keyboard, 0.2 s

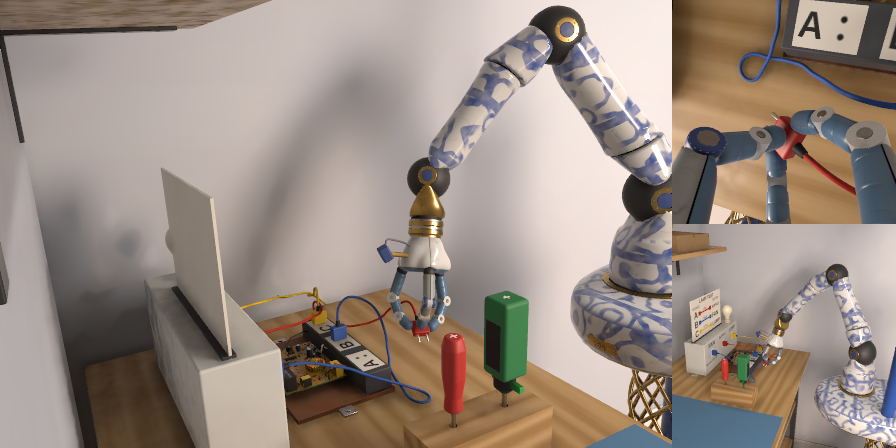R 118 431 911, -13 94 -33, -12 32 94, 15, tips 0 -7 139, 19 4 144, -19 3 144. Base. Camera 520, -2 26 97, 100 6 0

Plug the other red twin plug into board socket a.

> a9 r2 s2 i8 q2 j2 x15 index -1 0 0
